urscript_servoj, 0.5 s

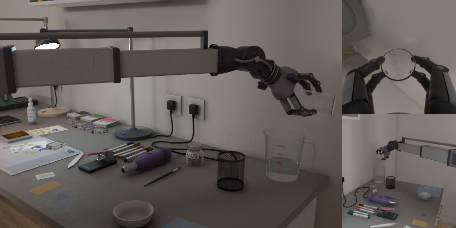R joints 76 204 234 -4 -32 -18, 320 -1094 254, 17 -83 -53, 49 -39 78, 56, tips 19 -38 146, 18 35 146, -18 33 146, -18 -36 146. Torso joints 804. Camera -660 -611 474, 97 -7 -25, -7 -100 -1
servoj([1.3202, 0.204, 0.234, -0.0776, -0.5568, -0.3157])
rq_move(141)
set_thumb([0.019, -0.038, 0.146])
set_index([0.018, 0.035, 0.146])
set_middle([-0.018, 0.033, 0.146])
set_ring([-0.018, -0.036, 0.146])
set_torso([0.804])

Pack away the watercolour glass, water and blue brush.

servoj([1.4020, 0.173, 0.202, 0.2502, -0.5568, 0.1119])
rq_move(171)
set_thumb([0.019, -0.011, 0.140])
set_index([0.018, -0.004, 0.133])
set_middle([-0.018, -0.005, 0.133])
set_ring([-0.018, 0.005, 0.132])
